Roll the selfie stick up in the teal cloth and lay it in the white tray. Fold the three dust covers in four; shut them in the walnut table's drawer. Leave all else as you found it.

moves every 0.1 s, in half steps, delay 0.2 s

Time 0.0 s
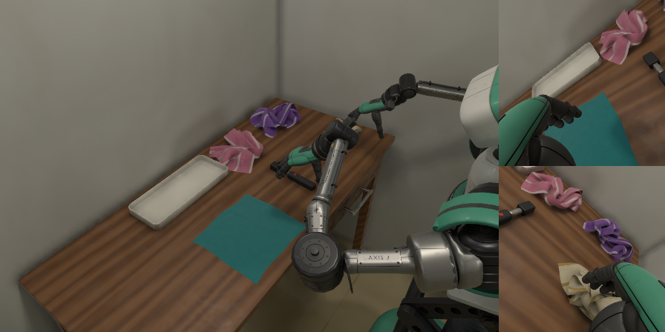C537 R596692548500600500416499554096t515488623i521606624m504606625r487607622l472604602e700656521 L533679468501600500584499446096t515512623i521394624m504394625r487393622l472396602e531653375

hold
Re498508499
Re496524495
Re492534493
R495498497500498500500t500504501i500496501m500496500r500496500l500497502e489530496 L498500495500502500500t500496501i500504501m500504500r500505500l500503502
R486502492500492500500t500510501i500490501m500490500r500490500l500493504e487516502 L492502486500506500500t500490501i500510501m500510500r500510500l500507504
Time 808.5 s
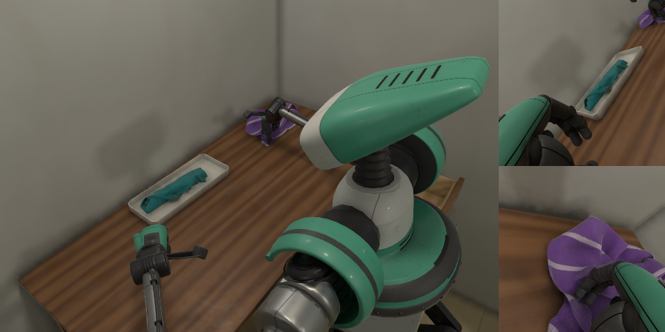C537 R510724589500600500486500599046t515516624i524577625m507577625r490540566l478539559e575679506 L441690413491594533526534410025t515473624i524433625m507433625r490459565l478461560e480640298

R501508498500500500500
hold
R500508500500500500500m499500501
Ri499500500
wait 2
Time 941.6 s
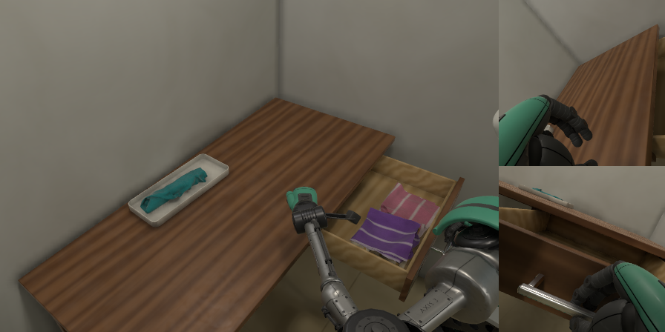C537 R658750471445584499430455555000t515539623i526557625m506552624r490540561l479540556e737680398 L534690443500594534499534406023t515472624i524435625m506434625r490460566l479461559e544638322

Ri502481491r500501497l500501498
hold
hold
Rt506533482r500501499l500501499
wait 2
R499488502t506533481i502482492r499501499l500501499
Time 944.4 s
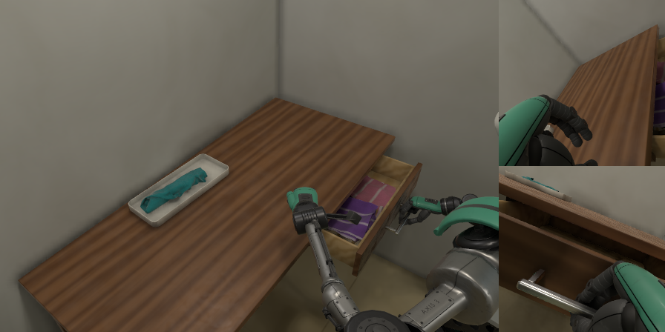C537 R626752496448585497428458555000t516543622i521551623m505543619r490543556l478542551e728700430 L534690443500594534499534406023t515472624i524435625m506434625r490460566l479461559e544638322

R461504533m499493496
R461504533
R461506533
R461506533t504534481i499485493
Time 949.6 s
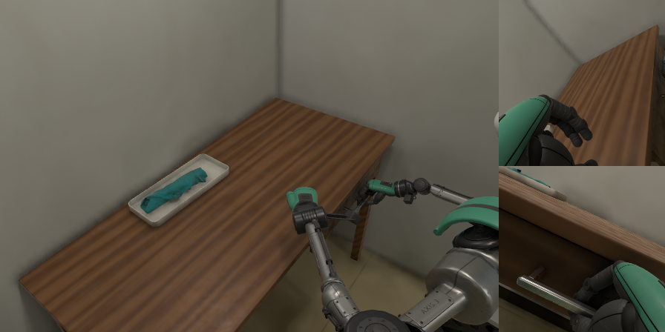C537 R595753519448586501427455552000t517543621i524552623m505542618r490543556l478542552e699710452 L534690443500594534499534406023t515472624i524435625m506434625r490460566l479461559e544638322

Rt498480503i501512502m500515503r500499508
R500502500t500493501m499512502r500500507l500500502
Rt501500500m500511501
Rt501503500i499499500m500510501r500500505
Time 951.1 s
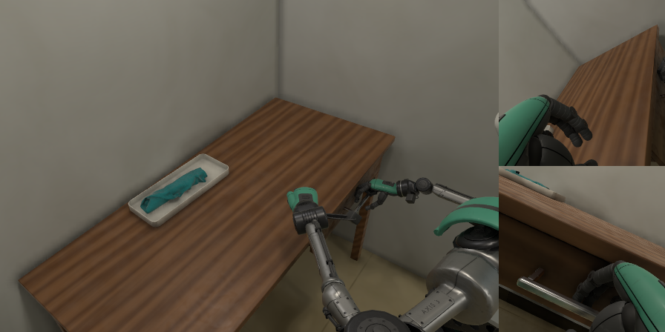C537 R597751518448585501428455553031t515524624i524569625m507571625r490540568l479539560e700710451 L534690443500594534499534406023t515472624i524435625m506434625r490460566l479461559e544638322

R515472502m500504501r500500499
R516474500m500502501r500500498
R517468503m500501501
R517466503500500500500r500500498
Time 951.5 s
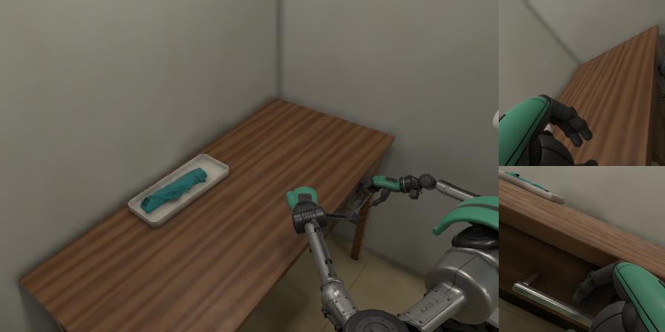C537 R599747519448586500427456553032t515524624i524569625m506573626r490540569l479539560e703709451 L533690443500594534499534406023t515472624i524435625m506434625r490460566l479461559e544638322

R513472501m500502500
R512486500m500498499
R506490501m500496499
R504494500
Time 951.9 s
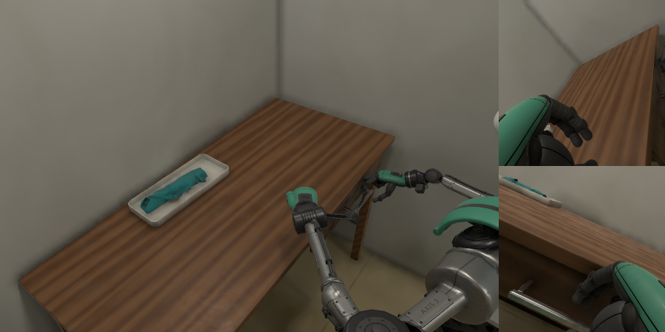C537 R603741519448586500427456553033t515524624i524569625m507573626r490540567l479539560e706709450 L534690443500594534499534406023t515472624i524435625m506434625r490460566l479461559e544638322

hold
hold
hold
R506496497t500494501i500507500m500506500 L502498497t500505500i500495500m500495500
R516492493t500489501i500512500m500512500 L504498493t500511500i500489500m500489500
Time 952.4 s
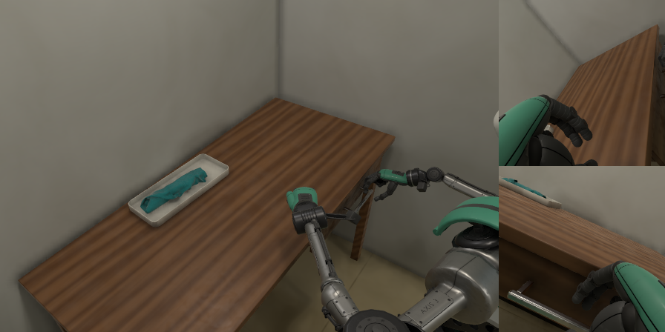C537 R603740519448586499427456553031t515524624i524569625m507570626r490540567l479539560e707708450 L534690443500594534499534406023t515472624i524435625m506434625r490460566l479461559e544638322

R525486489t500484500i500516500m500516500 L507498488t500516500i500484500m500485500
R531482485t500482500i500517500m500517500 L509498484t500518500i500483500m500483500
R537480484t500482500i500517500m500517500 L511496481t500518500i500483500m500483500
R538480485t500482499i500516500m500517500 L514496480t500518500i500483500m500482500
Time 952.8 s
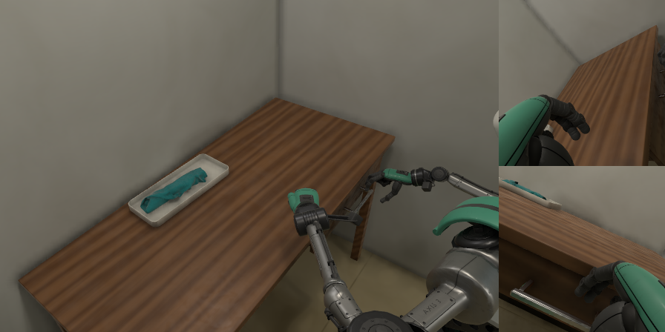C537 R607738517448586500427456553058t515511625i524583626m507584626r490540567l479539560e710708449 L535689441500594534499534406048t515484624i524421626m506422625r490460566l479461559e545637321

R537478484t500486498m500515499e529492477 L512496479t500518499i500483499m500482500
R536476486i500508498 L513496477t500514499i500488499m500486500
R533472486 L514496476i500493499
R531468490 L513496477
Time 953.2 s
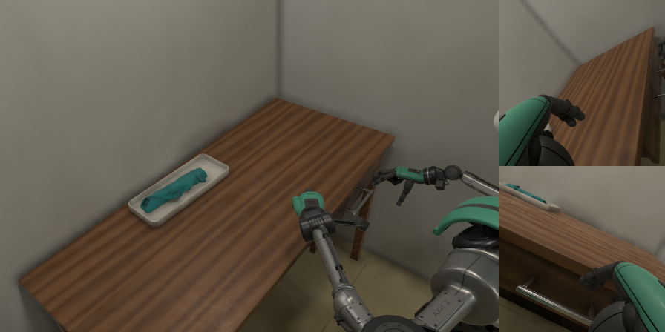C537 R615733513448586500427456553096t515490624i524602625m507604625r490540567l479539560e717706444 L537689437500594534499534406094t515508624i524399625m506399626r490460566l479461559e548633318

R528466491 L512496479
R527464492i500504499 L512496479
R527464492 L511496481
R527464492 L509496484
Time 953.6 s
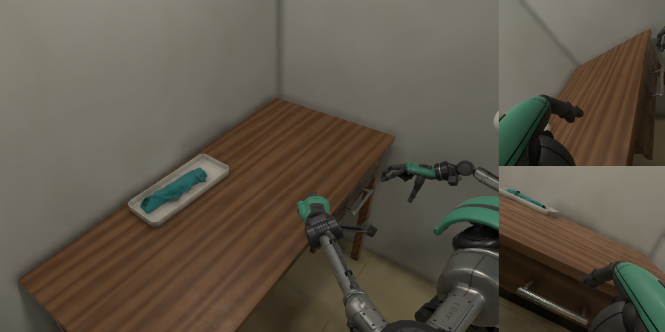C537 R622726511448586500427456553096t515488623i524602626m507607625r490540567l479539560e724703441 L540688432500594534499534406096t515512623i524396625m506394626r490460566l479461559e552630314

R522470494 L506498490
R516476495 L506500494
R511486497 L502500497
R507492499
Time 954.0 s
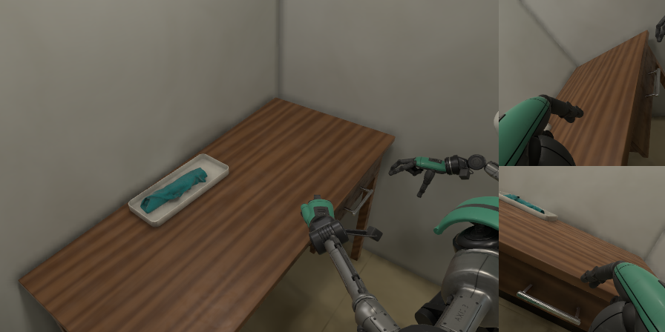C537 R627719509448586500427456553096t515488623i524606624m507607625r490540567l479539560e729701440 L542687429500594534499534406096t515512623i524396625m506394626r490460566l479461559e556628311

hold
hold
hold
hold
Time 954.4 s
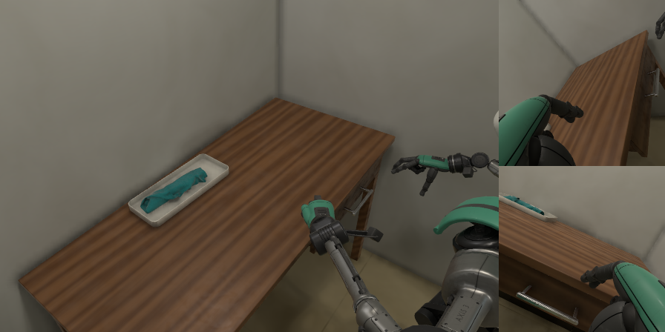C537 R628718509448586499427456553096t515488623i524606624m507607625r490540567l479539560e730700439 L542687428500594534499534406096t515512623i524396625m506394626r490460566l479461559e556628310

hold
hold
hold
hold
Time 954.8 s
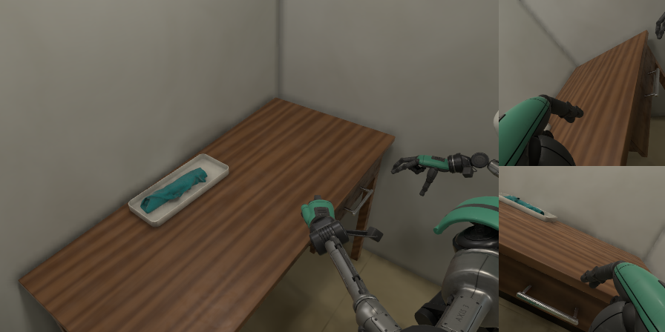C537 R628718509448586499427456553096t515488623i524606624m507607625r490540567l479539560e730700439 L542687429500594534499534406096t515512623i524396625m506394626r490460566l479461559e556628311

hold
hold
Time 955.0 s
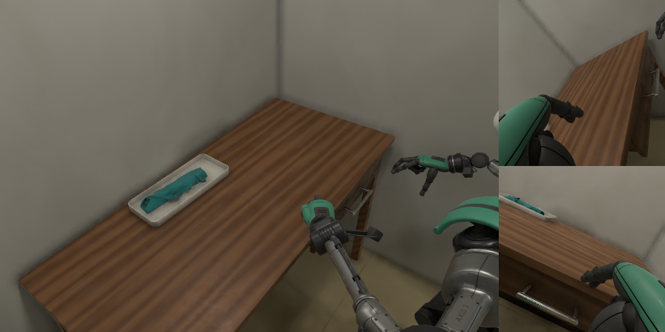C537 R628718509448586499427456553096t515488623i524606624m507607625r490540567l479539560e730700439 L542687429500594534499534406096t515512623i524396625m506394626r490460566l479461559e556628311

hold
hold
hold
hold
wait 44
done
